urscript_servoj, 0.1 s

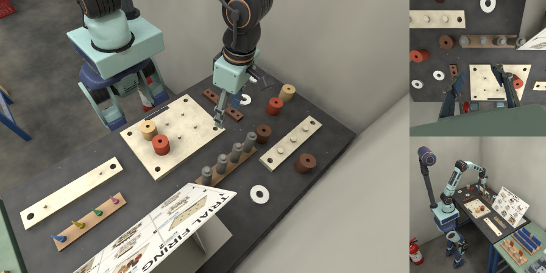R joints 3 28 13 97 -7 56 1, 530 63 172, 0 0 -100, 21 -98 0, 72. Torso joints 405. Base. Camera 751 -252 628, -38 39 -84, 69 73 3
servoj([0.0468, 0.4905, 0.2244, 1.6948, -0.1249, 0.9713, 0.0098])
rq_move(122)
set_torso([0.405])
set_base([0.000, 0.000, 0.0000])

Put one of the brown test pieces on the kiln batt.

servoj([-0.0166, 0.5732, 0.2537, 1.5470, -0.1501, 1.0370, -0.0201])
